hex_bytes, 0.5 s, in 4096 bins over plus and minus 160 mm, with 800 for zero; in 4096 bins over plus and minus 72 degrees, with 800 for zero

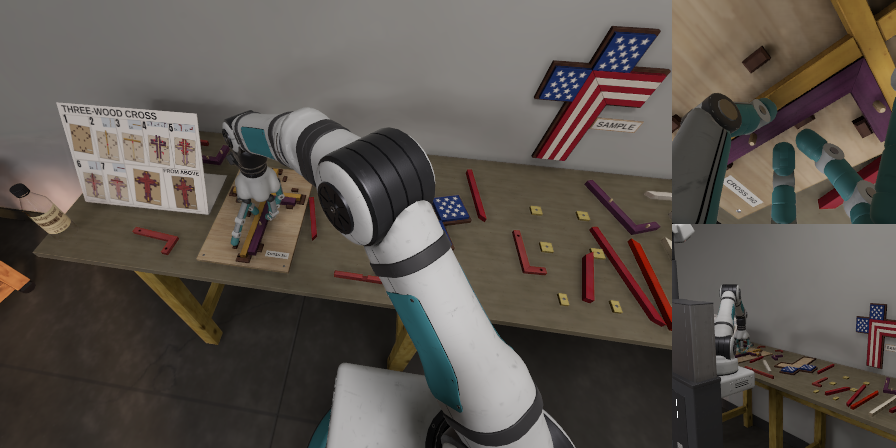R -186 658 542, -2 100 1, 99 2 -15, 22, tips 0 -23 149, 112 -36 130, 10 14 147, -10 14 146, -113 -37 129. Base. Camera 705, 0 80 61, 100 0 0

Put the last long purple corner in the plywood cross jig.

8D3B6D48A8598867C8CCE80080D7DF80080080083183F8007CF83F800800800800800800800
